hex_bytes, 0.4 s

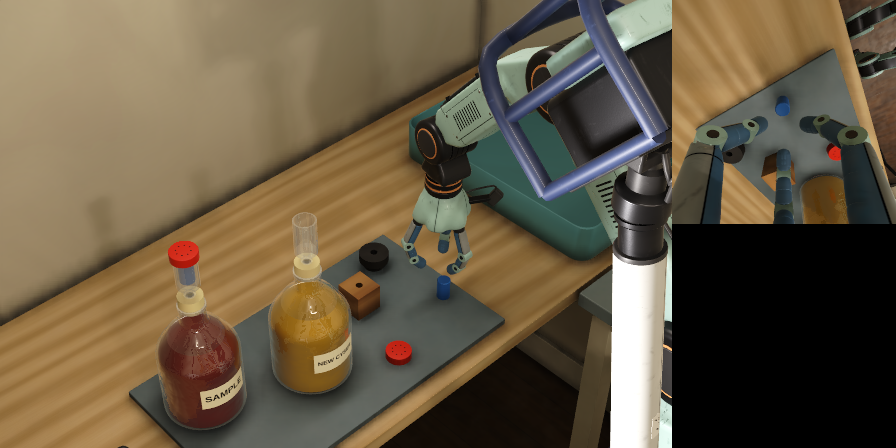R 142 1260 1388, -1 100 0, -31 0 -95, 43, tips 0 -29 147, 25 14 146, -26 14 147. Camera 2145, -2 65 76, 100 2 0

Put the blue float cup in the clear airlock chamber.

8767B78C6800800800B31800800800800800800800800800
